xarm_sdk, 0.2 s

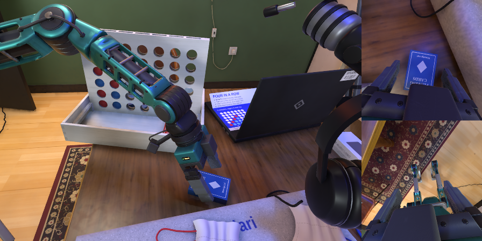R 346 14 205, 0 0 -100, 0 -100 0, 94. L 622 510 36, 47 15 -87, 31 -95 0, 94. Camera 750 167 454, -44 68 -58, 81 58 6
right.set_servo_cartesian([346.5, 14.3, 205.1, -180.0, -0.1, 0.0])
right.set_gripper_position(850)
left.set_servo_cartesian([622.3, 510.5, 35.7, -179.9, -29.9, 17.8])
left.set_gripper_position(850)

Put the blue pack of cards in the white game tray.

right.set_servo_cartesian([346.7, 14.6, 205.0, -180.0, -0.1, 0.0])
left.set_servo_cartesian([622.3, 510.8, 23.4, -179.9, -29.9, 17.8])
